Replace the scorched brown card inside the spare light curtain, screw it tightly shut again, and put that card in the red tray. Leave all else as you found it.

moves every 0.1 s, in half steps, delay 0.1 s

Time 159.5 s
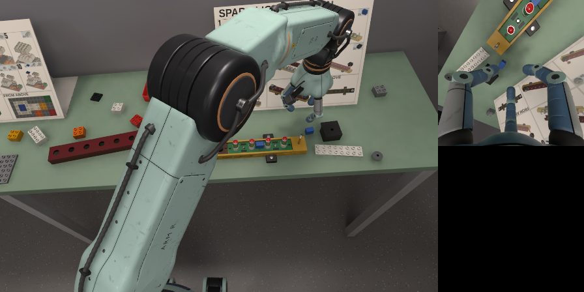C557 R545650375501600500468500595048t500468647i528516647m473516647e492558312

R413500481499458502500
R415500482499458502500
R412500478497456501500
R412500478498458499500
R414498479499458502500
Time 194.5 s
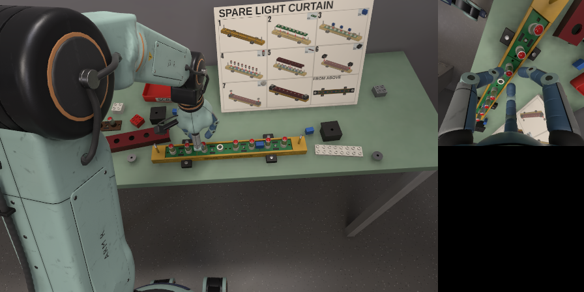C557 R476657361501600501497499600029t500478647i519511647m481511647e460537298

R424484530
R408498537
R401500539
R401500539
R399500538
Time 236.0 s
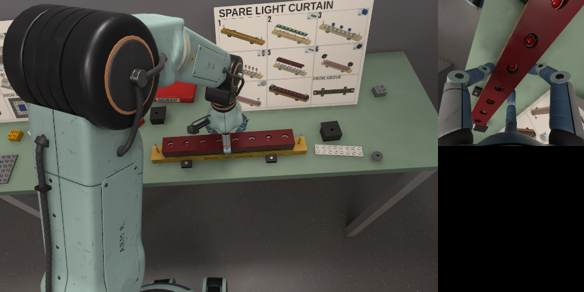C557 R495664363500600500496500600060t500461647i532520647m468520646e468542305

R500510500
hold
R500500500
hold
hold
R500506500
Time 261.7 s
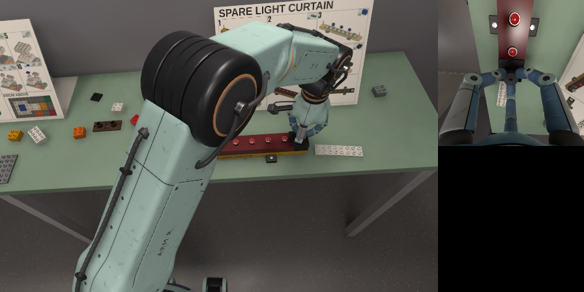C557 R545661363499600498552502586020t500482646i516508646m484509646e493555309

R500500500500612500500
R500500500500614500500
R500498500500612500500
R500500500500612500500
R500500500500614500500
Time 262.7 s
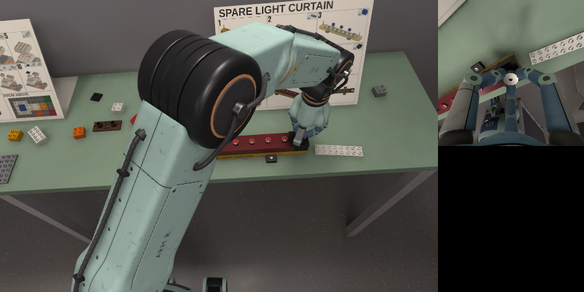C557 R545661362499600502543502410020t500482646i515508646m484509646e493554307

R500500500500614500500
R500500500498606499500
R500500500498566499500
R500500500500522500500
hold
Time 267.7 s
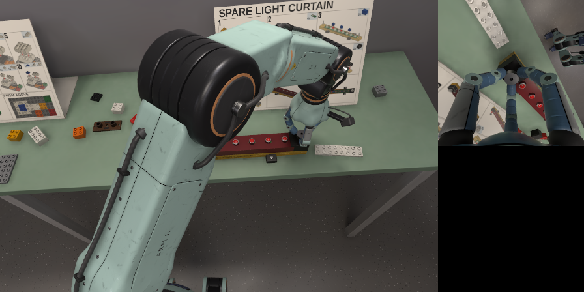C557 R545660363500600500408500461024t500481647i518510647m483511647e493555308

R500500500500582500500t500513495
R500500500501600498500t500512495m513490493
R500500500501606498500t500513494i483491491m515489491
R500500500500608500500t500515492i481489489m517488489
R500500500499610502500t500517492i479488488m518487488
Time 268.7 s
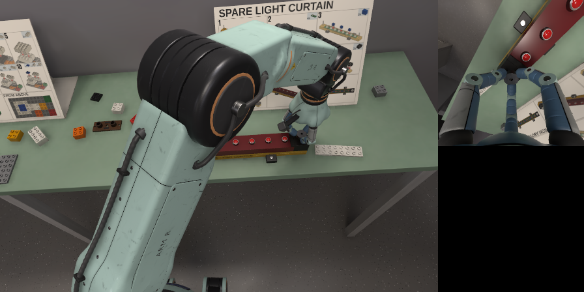C557 R545660363500600500494500600020t500483646i516509646m485510646e493555308

R499498502500608500500
R500498500500608500500
R500500500501608498500
R500500500501608498500
R500498500500610500500
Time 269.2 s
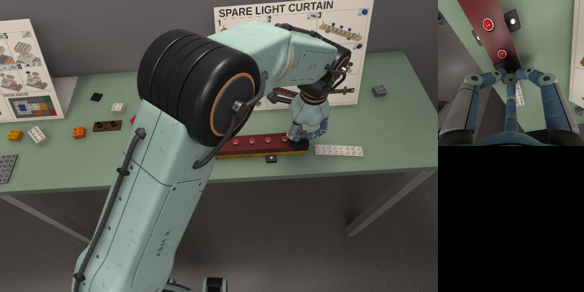C557 R545661363500600500582500557020t500483647i515509646m484510646e492555308

R500498500502612501500
R500500500500610500500
R500500500500606500500
R500498500500608500500
R500498500500608500500t500517491i481487488m518486488
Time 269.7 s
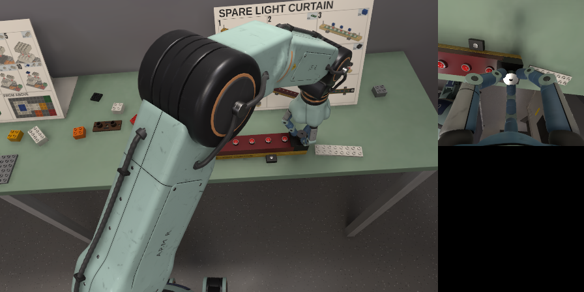C557 R545661363499600500590501457020t500483647i515510646m484510646e493555308

R500500500500610500500
R500500500499610497500
R500500500498608499500
R500500500500610500500
R500500500500610500500
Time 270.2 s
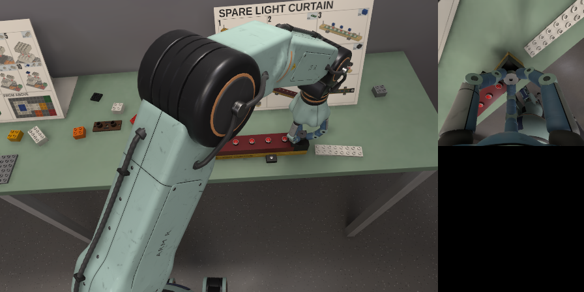C557 R545661363500600500509500400020t500483646i516509646m484510646e493555308

R500500500500602500500
R500500500500562500500
R500498500500522500500
Rt500514493i484489491m515487491
Rt500512494i487491493m512489493
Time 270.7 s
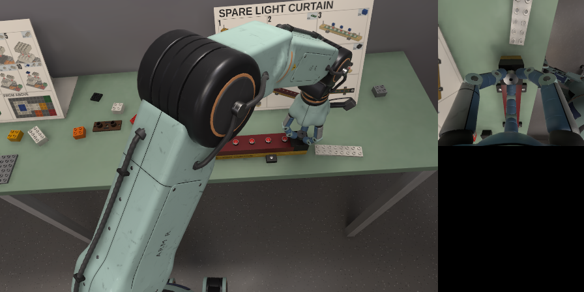C557 R545661363500600500451500413020t500483646i516509646m484510646e493554308

hold
hold
R500500500500498500500t500506497i493495497m506494497
R500500500500496500500t500501500i499500500m501500500
R500500500500490500500t500498500i502501500m498501500
R500500500500482500500t500496500i503502500m497502500
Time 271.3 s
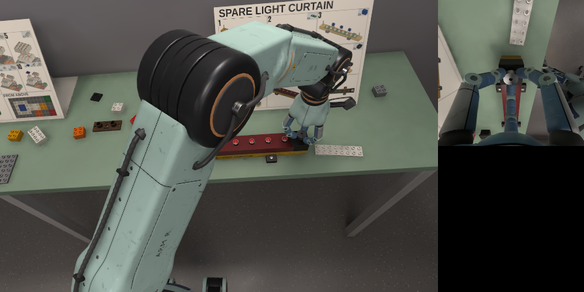C557 R545660363500600500454500411023t500481647i517510647m483510647e493554308

R500500500500464500500i503502499m497502499
R500500500500442500500t500497500
R500500500500418500500t500498500i502501500m499501500
R500500500500402500500m499500501
R499500502500394500500t500499500
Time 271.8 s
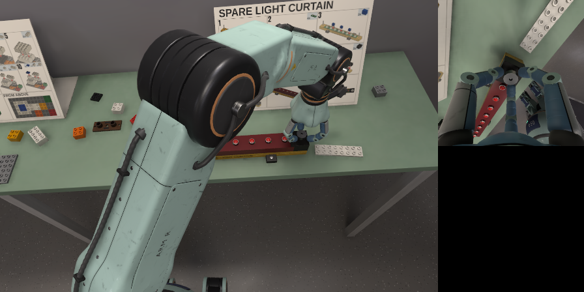C557 R545660363500600500507500400031t500477647i520512646m480512646e493554308

R499500502500392500500
R500500500500390500500
R500500500500388500500
R500500500500390500500
R500500500500390500500
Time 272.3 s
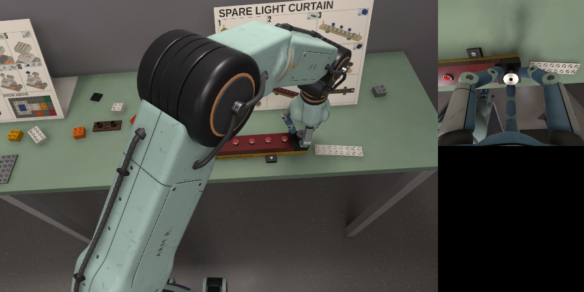C557 R545660363500600500590500456032t500476647i520512646m479512647e493555308

R500500500500392500500
R500500500500390500500
R500500500500392500500
R500500500500392500500
R500500500500390500500
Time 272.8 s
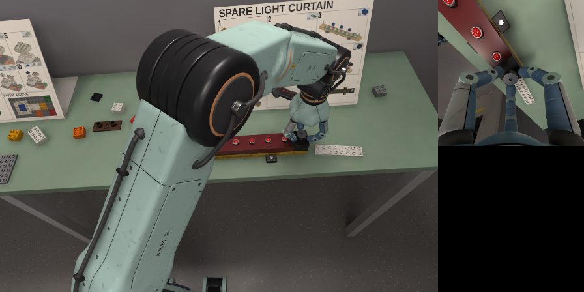C557 R545660363500600500583500555032t500476647i520512646m479512647e492554308

R501500498499392502500
R501500498500392500500
R500500500500390500500
R498500499500390500500
R500500500500390500500
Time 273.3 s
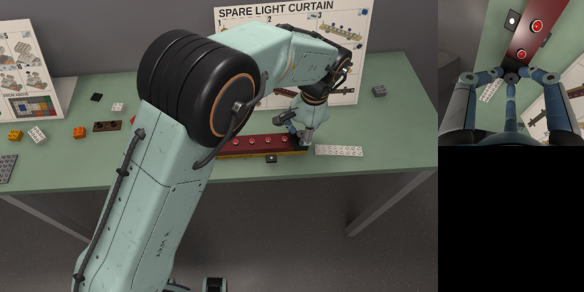C557 R545660363500600500495500600032t500476647i520512646m479512647e493554308

R500500500500390500500
R500500500500390500500
R500500500501392498500
R500500500501392498500
R500500500500392500500
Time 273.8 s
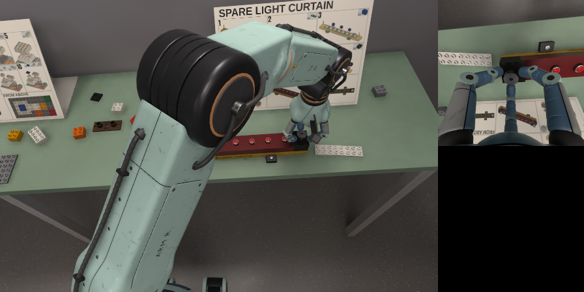C557 R545660363500600501411500546032t500476647i520512646m479512647e493554308

R500500500498392499500
R502500501500394500500
R500500500500396500500
R500500500500436500500
R500500500500478500500
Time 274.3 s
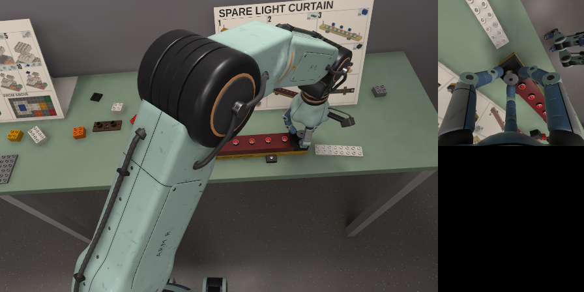C557 R545660363500600500412500452032t500476647i520512646m479512647e493555308

hold
hold
R500500500500504500500t500505500i497498501m505497500
R500500500500506500500
R500500500500506500500t500505500i496497500m505497500
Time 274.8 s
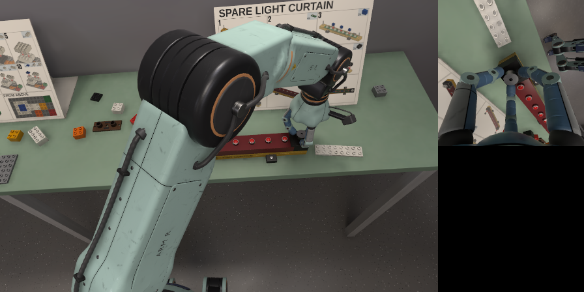C557 R545660363500600500414500450028t500479647i519511647m481511647e493555308

R500500500500506500500t500505500i495497500m501500500
R500500500500510500500t500501500i495497500
R500500500500516500500t500504498i495497497m506496497
R500502500500536500500t500510495i488493493m514491493
R499502502500558500500t500513493i484492490m518489490
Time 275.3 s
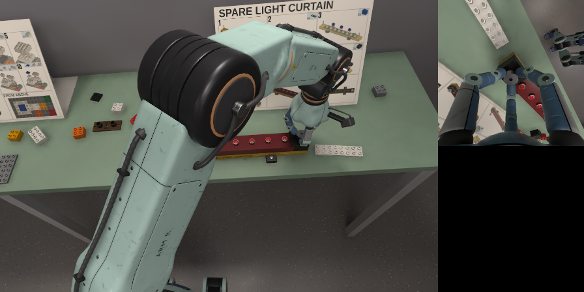C557 R545660362500600500408500461022t500481647i516509647m483510647e493555308

R499500502500582500500t500512494
R500500500500600500500i484494492m516489491
R500498500500608500500t500513494i481493490m517487490
R500498500500608500500t500515493i479492489m519486488
R499500502500610500500t500517492i477491487m521485486
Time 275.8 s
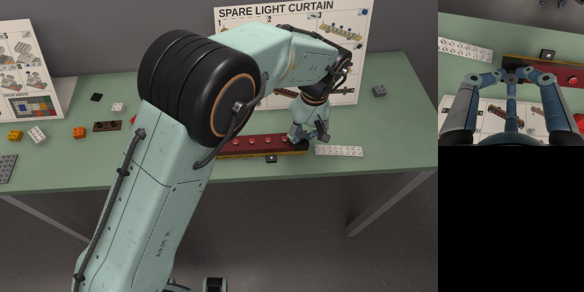C557 R545661362500600500411500545020t500483646i516508646m485510647e493554308

R499498502500610500500
R499498502500610500500
R501500503500608500500
R502498501500610500500
R502498501500608500500
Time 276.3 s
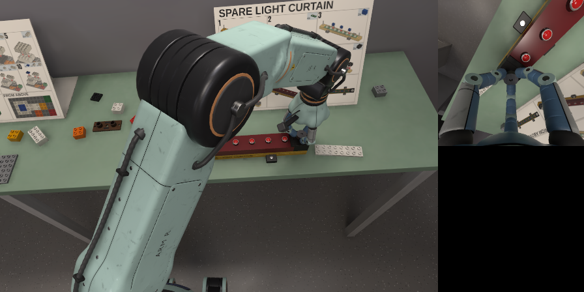C557 R545661363500600500494500600019t500483646i516508646m484509646e492554308

R502498501500608500500
R502498501500610500500
R502498501500610500500i477492487m521485486
R502498501500608500500
R502498501500608500500
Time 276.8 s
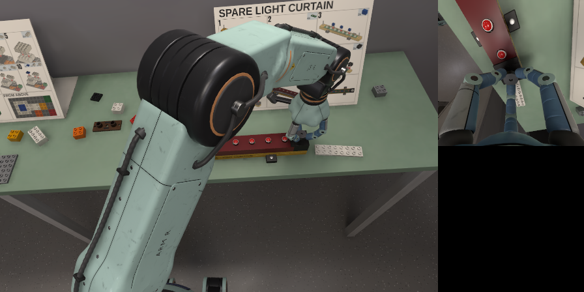C557 R545661363500600500583500556019t500483646i515508646m484509646e492555308

R501498498500610500500
R501498498500610500500
R501498498500610500500
R501498498501608498500
R501498498501608498500
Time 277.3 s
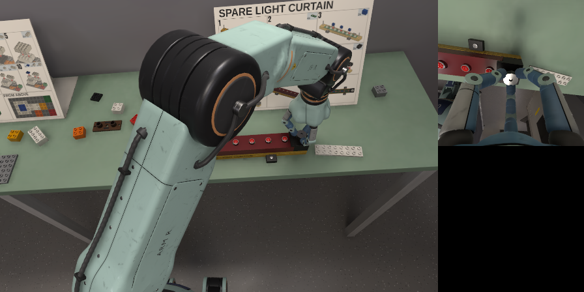C557 R545661363500600500590500456019t500483646i515508646m484509646e493555308

R501498498500608500500
R500498500500610500500
R498498499500608500500i478493487
R498498499500608500500
R498500499500608500500
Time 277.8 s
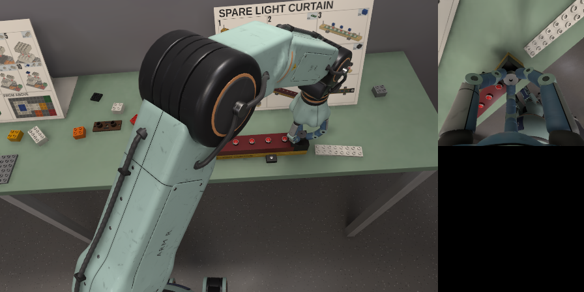C557 R545661363500600500508500400019t500483646i515509646m484509647e493555308

R498498499500600500500
R498498499500564500500
hold
hold
hold
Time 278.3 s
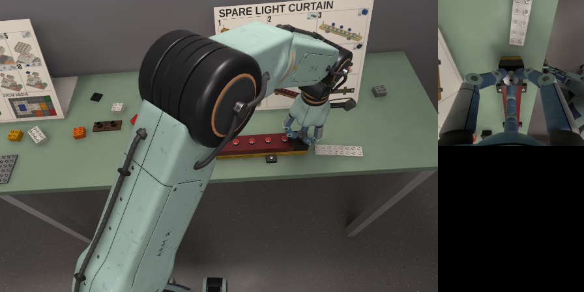C557 R545661363500600500451500413019t500483646i515509646m484509647e493555308

R497498501500498500500t500508496i488496494m511492494
R497498501500494500500t500499500i499500500m501500500
R498498499500490500500t500498500i502501500m498501500
R498500499500482500500t500496500i503502500m497502500
R499500502500462500500t500495500i504503500m496503500
R499500502500440500500t500495500i504502500m497502500
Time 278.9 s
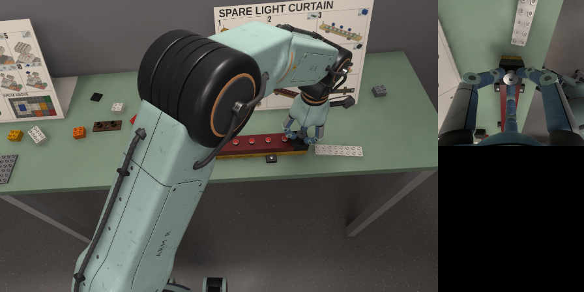C557 R545661363500600500462500408026t500479647i518510646m481511647e493554308

R500500500500418500500t500498500
R500500500500400500500
R500500500500394500500
R500500500500390500500
R500500500500390500500
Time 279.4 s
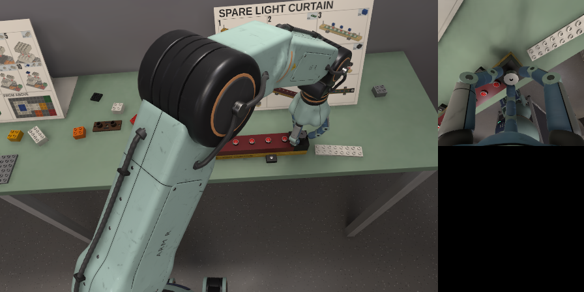C557 R545661363500600500546500411033t500476647i521512647m479512647e493555308

R500500500500392500500
R500500500500392500500
R500500500500390500500
R500500500500392500500
R500500500500392500500
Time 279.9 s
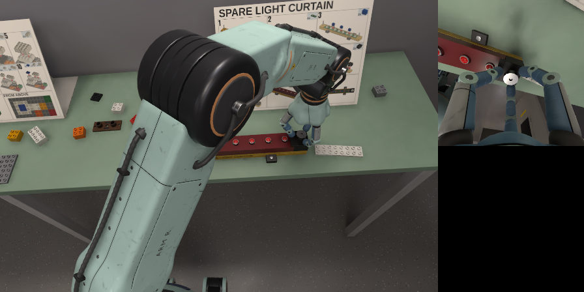C557 R545661363500600500600500495033t500476647i521512647m479512647e493555308

R500500500500390500500
R500500500500392500500
R500500500500390500500
R500500500499390502500
R500500500499390502500
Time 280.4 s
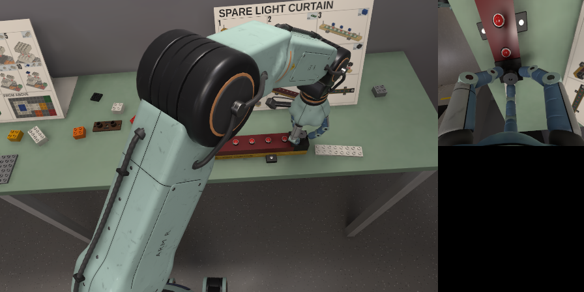C557 R545661363500600500554500584033t500476647i521512647m479512647e492554308

R500500500500392500500
R501500498501392498500
R500500500500390500500
R500500500500392500500
R500500500500390500500
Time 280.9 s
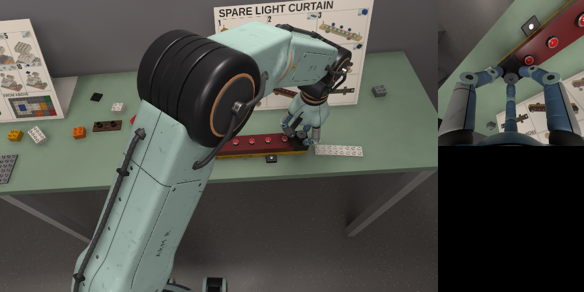C557 R545661363500600500454500589033t500476647i521512647m479512647e493555308

R500500500500392500500
R500500500500390500500
R500500500500392500500
R500500500500390500500
R500500500500392500500
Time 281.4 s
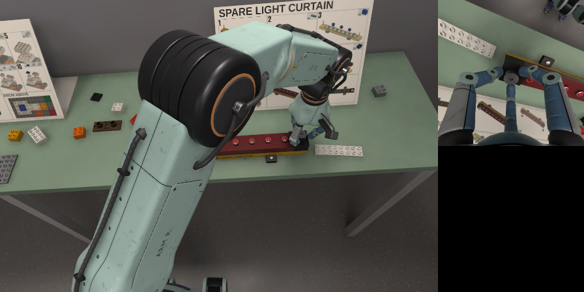C557 R545661363500600500400500505033t500476647i521512647m479512647e493555308

R500500500501398498500
R500500500501438498500
R500500500500478500500
hold
hold
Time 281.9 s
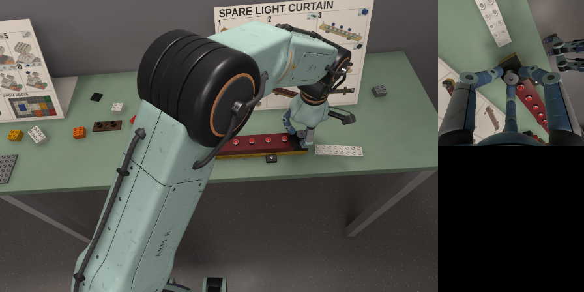C557 R545661363500600500414500448033t500476647i521512647m479512647e493555308

R500500500500502500500t500505500i496498500m505497500
R500500500500504500500
R500500500500506500500t500505500i496498500m505497500
R500500500500506500500t500505500i495498500m505497500
R500500500500510500500t500500499i495498500m501500499
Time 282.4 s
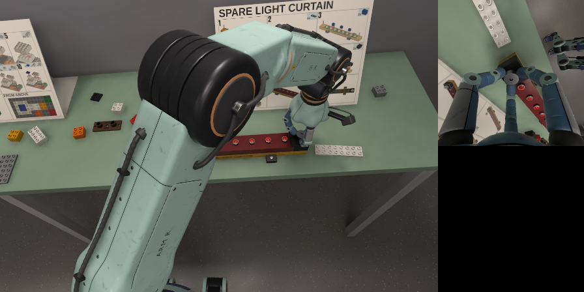C557 R545661363500600500413500451024t500480647i518510647m483510647e493555308

R500500500500518500500t500503498i496498498m505497497
R500502500500536500500t500510496i489494494m513492493
R500500500500558500500t500514494i484492491m517489491
R500500500500582500500
R498500499500600500500
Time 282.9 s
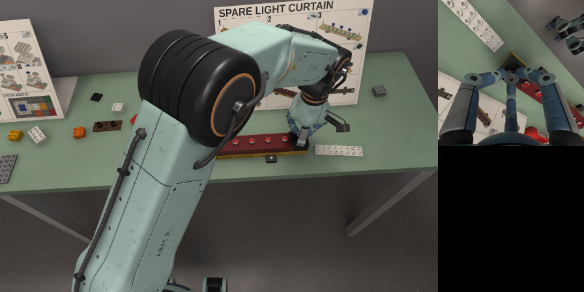C557 R545661363500600500401500486020t500482646i516508646m485510647e493555308

R498500499500606500500t500514494i482492490m517488490
R500500500500608500500t500515493i480491489m519487489
R500500500500608500500t500517491i478490487m521486486
R500500500500608500500
R499498502500610500500t500517492
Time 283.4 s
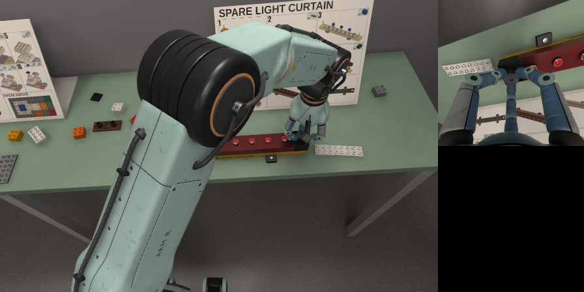C557 R545661362500600500436500577020t500482646i516508646m485510646e493555308

R499498502500610500500m520485487
R499498502500608500500
R499498502500608500500
R500500500502608501500i478492488
R500500500502610501500
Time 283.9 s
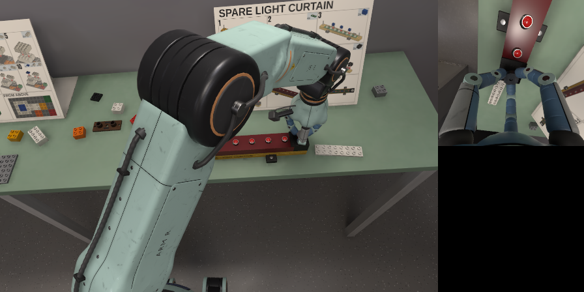C557 R545661363500600500534500594020t500482646i516507646m485509646e492555308

R502498501500612500500
R502498501500610500500
R502498501500608500500
R502498501500610500500
R500500500500610500500
